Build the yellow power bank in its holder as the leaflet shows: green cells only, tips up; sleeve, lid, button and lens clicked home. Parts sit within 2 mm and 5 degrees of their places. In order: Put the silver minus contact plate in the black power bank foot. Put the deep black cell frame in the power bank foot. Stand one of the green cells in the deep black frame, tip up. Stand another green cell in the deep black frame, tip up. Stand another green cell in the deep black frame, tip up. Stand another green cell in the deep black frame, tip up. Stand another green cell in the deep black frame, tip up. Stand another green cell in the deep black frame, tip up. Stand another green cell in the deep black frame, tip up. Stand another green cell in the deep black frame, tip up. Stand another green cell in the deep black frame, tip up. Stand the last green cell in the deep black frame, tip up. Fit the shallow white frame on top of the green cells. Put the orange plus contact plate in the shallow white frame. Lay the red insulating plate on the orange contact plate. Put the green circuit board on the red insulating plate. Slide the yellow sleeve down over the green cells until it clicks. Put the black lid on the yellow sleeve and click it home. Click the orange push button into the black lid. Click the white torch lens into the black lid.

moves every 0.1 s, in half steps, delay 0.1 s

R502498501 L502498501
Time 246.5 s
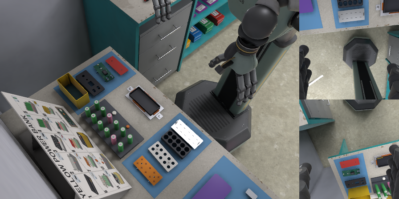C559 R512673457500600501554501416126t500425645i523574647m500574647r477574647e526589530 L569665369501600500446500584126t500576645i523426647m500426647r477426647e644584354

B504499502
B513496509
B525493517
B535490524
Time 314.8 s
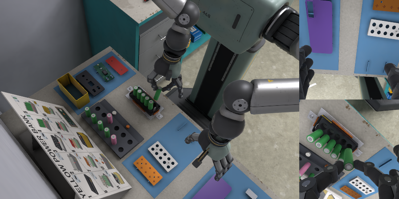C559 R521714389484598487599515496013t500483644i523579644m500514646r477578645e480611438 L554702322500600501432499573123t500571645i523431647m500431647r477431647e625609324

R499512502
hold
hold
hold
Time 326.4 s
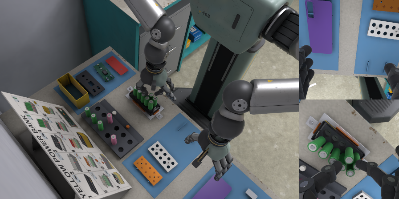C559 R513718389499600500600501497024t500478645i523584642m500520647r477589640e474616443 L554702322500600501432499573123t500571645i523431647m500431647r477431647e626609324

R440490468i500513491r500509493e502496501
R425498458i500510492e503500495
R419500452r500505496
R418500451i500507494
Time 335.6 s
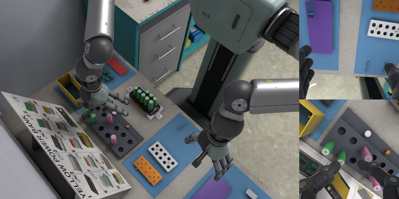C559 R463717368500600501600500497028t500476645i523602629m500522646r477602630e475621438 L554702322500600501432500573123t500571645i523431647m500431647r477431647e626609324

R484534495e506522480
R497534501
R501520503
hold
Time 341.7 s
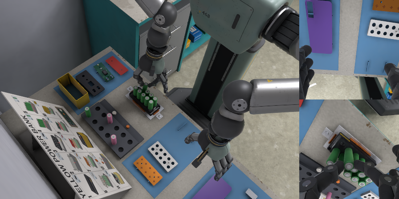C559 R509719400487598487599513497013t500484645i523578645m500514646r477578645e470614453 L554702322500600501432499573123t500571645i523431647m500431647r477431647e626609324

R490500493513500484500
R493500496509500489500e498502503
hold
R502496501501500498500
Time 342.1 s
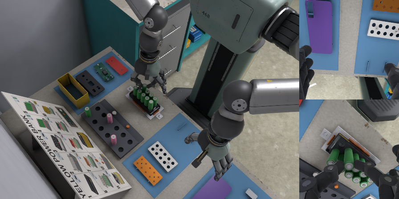C559 R507719399496600495600504497013t500484645i523578645m500514646r477578645e469615454 L554702322500600501432500573123t500571645i523431647m500431647r477431647e626609324

hold
hold
R497502501502500497500
R494504498506500494500t500508497m500488495
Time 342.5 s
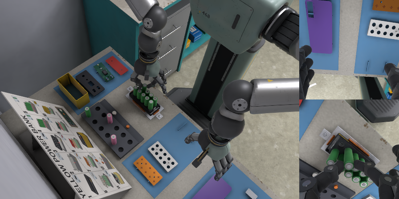C559 R507719398497600496600503497013t500484645i523578645m500514646r477578645e469614454 L554702322500600501432499573123t500571645i523431647m500431647r477431647e626609324

R494502498506500494500t500503499m500496499
R497500498t500499500m500501500
R499500502501500498500
Rt500499500
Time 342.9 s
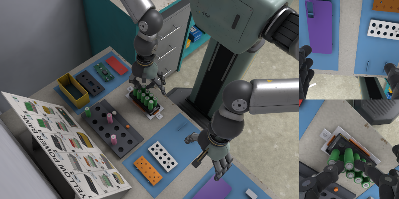C559 R506720398500600499600500497016t500483645i523578645m500516647r477578645e469616453 L554702322500600501432499573123t500571645i523431647m500431647r477431647e626609324

Rt500499500m500500499
R502496501t500497500i500503499m500503500r500503499
R498482499502500501500t500493500i500510495m500507500r500510495
R489470498502500504500i500514493m500506500r500515491
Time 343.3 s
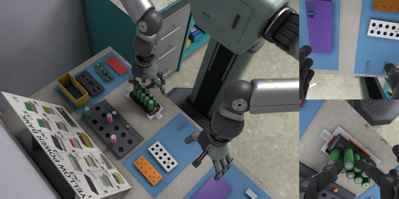C559 R506720398501600500600499497018t500481645i523578644m500517647r477579645e469616454 L554702322500600501432499573123t500571645i523431647m500431647r477431647e626609324

R464476486t500497500i500514492m500503500r500516489
R434490473i500512492r500513491
R415498466i500511492r500509494
R410502462r500506496e499504494
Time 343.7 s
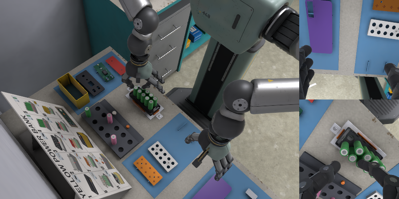C559 R496715393499600501600501497028t500476645i523595635m500522647r477597633e469614455 L554702322500600501432499573123t500571645i523431647m500431647r477431647e626609324

R410502462i500505496r500503497
R410498462i500502498r500502498
R409500464r500502498
R412500463r500503498
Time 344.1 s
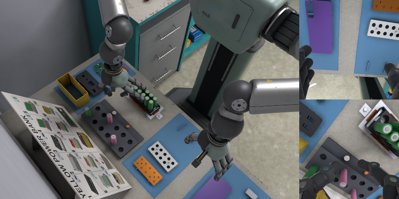C559 R478716385500600501600500497028t500476645i523602630m500522647r477600632e469615453 L554702322500600501432499573123t500571645i523431647m500431647r477431647e626609324

R413500464i500502498r500504496
R422502466i500503497r500502498
R440514475e515518462
R464526486
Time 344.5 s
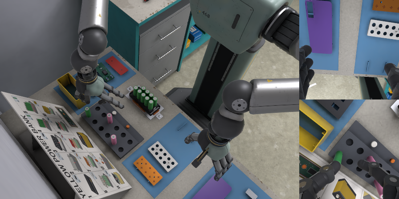C559 R458716376500600501600500497028t500476645i523600631m500522647r477603629e472620444 L554702322500600500432500573123t500571645i523431647m500431647r477431647e626609324

R482534495
R494534501
R501520503e493524496
R501504503
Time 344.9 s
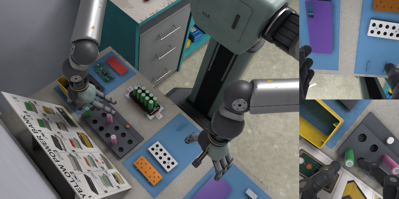C559 R454723374500600501600500497028t500476645i523600631m500522647r477603629e472623442 L554702322500600501432499573123t500571645i523431647m500431647r477431647e626609324

hold
hold
hold
hold
R502498504
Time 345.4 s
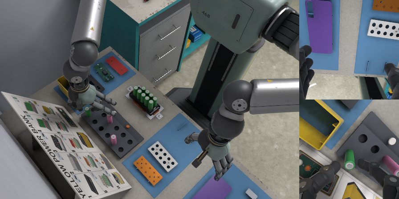C559 R454724374500600501600500497028t500476645i523600631m500522647r477603629e471625442 L554702322500600501432499573123t500571645i523431647m500431647r477431647e626609324

hold
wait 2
Rt500504500i500502498m500496500
Rt500505500m500495500
Rt500505500m500495500
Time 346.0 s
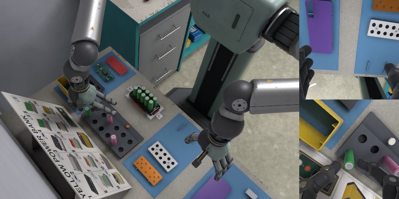C559 R454724374500600501600500497025t500478645i523600632m500520647r477603629e471625442 L554702322500600501432499573123t500571645i523431647m500431647r477431647e626609324

Rt500505500m500495500
Rt500505500i500503497m500495500
Rt500505500m500495500
Rt500502499m500496498
Rt500505498i500501499m500490496r500496503
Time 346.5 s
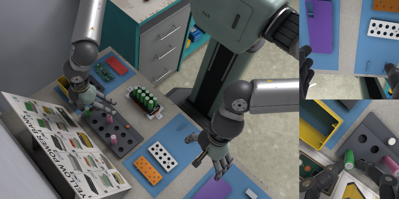C559 R454724374500600501600500497015t500483645i523599632m500516647r477603629e471625442 L554702322500600501432499573123t500571645i523431647m500431647r477431647e626609324

Rt500509496i500498502m500484493r500494505
Rt500510496i500495504m500484493r500494505
R501490503t500511495i500494504m500484493r500494505
R502474504t500511496i500494504r500494505
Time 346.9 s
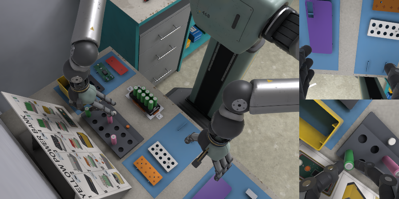C559 R454724374500600501600500497013t500483645i523596635m500514646r477598633e471625442 L554702322500600501432499573123t500571645i523431647m500431647r477431647e626609324

R502462504i500494504r500493505
R501458503i500493504r500493504
R512464508i500493504r500493504
R532474516499500502500i500494503r500493504
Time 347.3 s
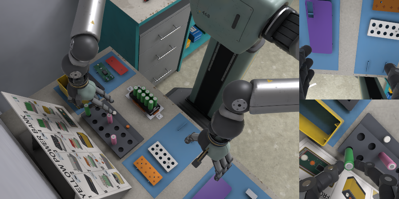C559 R454716374499600501600501497013t500484645i523587641m500514646r477589640e472620444 L554702322500600501432499573123t500571645i523431647m500431647r477431647e626609324

R553478528498500503500i500494503r500493504
R572476540496500502500r500493504e489474546
R585470546495500504500i500495502
R592468549495500504500
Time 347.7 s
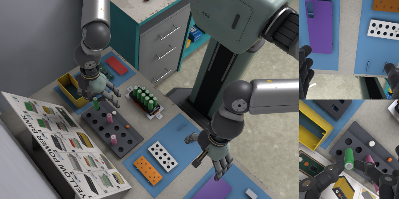C559 R465712380498600499600502497013t500484645i523581644m500514646r477582643e470616451 L554702322500600501432499573123t500571645i523431647m500431647r477431647e626609324

R592468549495500504500
R592470549497500505500e503474528
R592476553497500505500e506472523
R587482560494500506500
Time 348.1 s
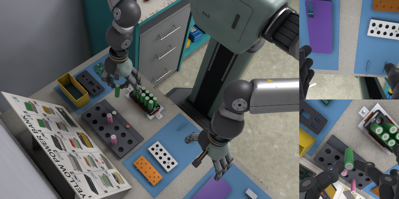C559 R487705391492600494600508497013t500484645i523578645m500514646r477579645e469608462 L554702322500600501432499573123t500571645i523431647m500431647r477431647e626609324

R584490565492500509500
R574500566492498509500
R554520550493498507500
R525548524e497518476
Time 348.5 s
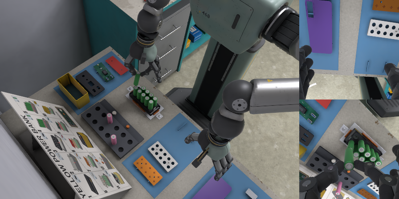C559 R504704404485598487599515497013t500484645i523578645m500514646r477579645e470606464 L554702322500600501432499573123t500571645i523431647m500431647r477431647e626609324

R507562507e491532470
R497554501e489534476
R496536499
R499514502
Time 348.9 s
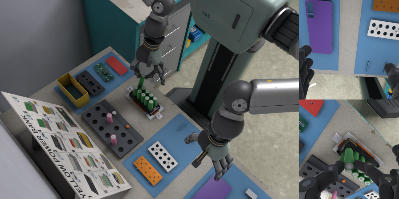C559 R505716406485598487599515497013t500484645i523578645m500514646r477579645e468612458 L554702322500600501432499573123t500571645i523431647m500431647r477431647e625609324

hold
hold
hold
R499504494498500499500
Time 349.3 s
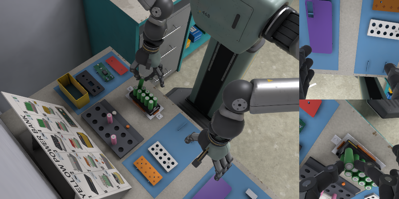C559 R505717406485598487599515497013t500484645i523578645m500514646r477579645e468612458 L554702322500600501432499573123t500571645i523431647m500431647r477431647e626609324

R499508487
R500506493
R502502501
R504502505
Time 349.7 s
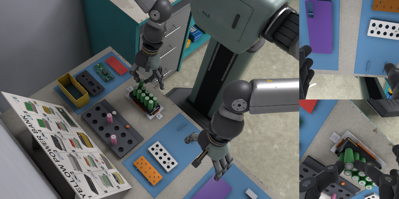C559 R505718404485598487599514497013t500484645i523578645m500514646r477579645e468613457 L554702322500600501432499573123t500571645i523431647m500431647r477431647e626609324

R504502505501500498500
R497500501505500492500
R490500493512500486500
R490500493512500486500
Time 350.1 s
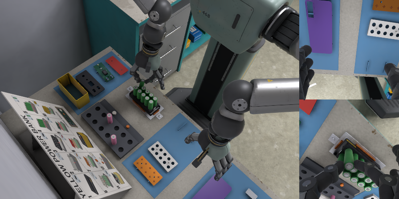C559 R505719404488599488599512497013t500484645i523578645m500514646r477579645e467614458 L554702322500600501432499573123t500571645i523431647m500431647r477431647e626609324

R493500496509500489500
hold
R502498501501500498500
hold
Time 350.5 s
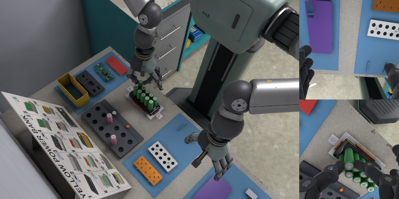C559 R503719403496600496600504498013t500484645i523578645m500514646r477579645e466616459 L554702322500600501432500573123t500571645i523431647m500431647r477431647e626609324

hold
R497500501502500497500
R494502498506500494500t500508497m500488495
R495502497506500494500t500503499m500496499
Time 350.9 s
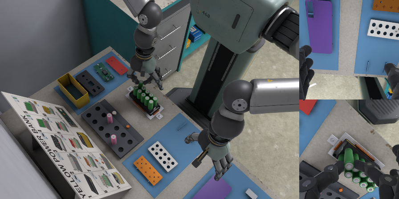C559 R503719402497600496600503498013t500484645i523578645m500514646r477579645e466616459 L554702322500600501432499573123t500571645i523431647m500431647r477431647e626609324

R498502499505500496500t500499500m500501500
hold
Rt500499500
R501498503t500499500m500500499
